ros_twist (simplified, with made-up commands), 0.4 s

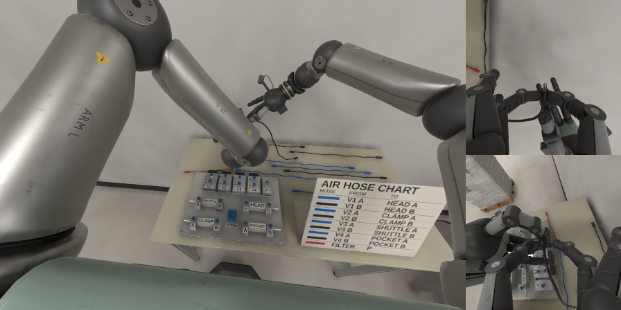R 632 -5 1191, -13 73 -67, 96 -6 -26, 30, tips 0 -25 145, 23 103 129, 0 23 146, -23 103 129. L 636 18 1176, 97 -5 -24, 25 25 94, 5, tips 0 13 127, 23 -77 145, 0 -10 130, -23 -77 145. Base. Head 6 49. Camera 134 7 1554, 65 7 -76, 10 -99 0

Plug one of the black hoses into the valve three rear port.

right_twist: {linear: {x: -0.001, y: 0.013, z: -0.010}, angular: {x: 0.00, y: 0.00, z: 0.00}}
right_gripper: {position: 0.030}
right_thumb: {thumb_x: 0.000, thumb_y: 0.000, thumb_z: 0.000}
right_index: {index_x: 0.000, index_y: 0.000, index_z: 0.000}
right_middle: {middle_x: 0.000, middle_y: 0.000, middle_z: 0.000}
right_ring: {ring_x: 0.000, ring_y: 0.000, ring_z: 0.000}
left_twist: {linear: {x: 0.000, y: 0.000, z: 0.000}, angular: {x: 0.00, y: 0.00, z: 0.00}}
left_gripper: {position: 0.000}
left_thumb: {thumb_x: 0.000, thumb_y: 0.000, thumb_z: 0.000}
left_index: {index_x: 0.000, index_y: 0.000, index_z: 0.000}
left_middle: {middle_x: 0.000, middle_y: 0.000, middle_z: 0.000}
left_ring: {ring_x: 0.000, ring_y: 0.000, ring_z: 0.000}
cmd_vel: {linear: {x: 0.000, y: 0.000}, angular: {z: 0.000}}
head: {pan: 0.00, tilt: 0.00}
